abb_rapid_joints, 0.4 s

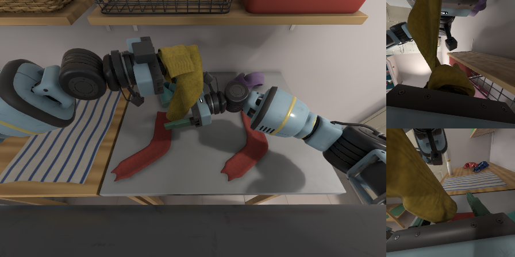R joints 87 27 -74 91 139 -43 101, 477 76 119, -19 97 -15, 98 19 1, 74. L joints 93 46 -63 121 79 -20 167, 499 5 279, 34 -94 -7, 92 31 24, 3. Torso joints 395. Base. Head 0 56. Camera 189 0 467, 56 0 -83, 0 -100 0
T_ROB_R: MoveAbsJ [86.9,26.9,-73.5,90.7,138.7,-42.6,100.8], vmax, fine, tool0;
T_ROB_R: g_MoveTo 74.3;
T_ROB_L: MoveAbsJ [93.3,45.5,-63.4,121.4,78.6,-19.7,166.9], vmax, fine, tool0;
T_ROB_L: g_MoveTo 2.8;
Set_torso [395.2];
Set_base [0.0,0.0,0.0];
Set_head [-0.1,55.9];

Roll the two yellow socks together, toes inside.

T_ROB_R: g_MoveTo 37.3;
T_ROB_L: MoveAbsJ [93.3,45.5,-63.4,121.4,78.6,-19.7,167.0], vmax, fine, tool0;
T_ROB_L: g_MoveTo 0.0;
Set_head [-0.2,55.7];
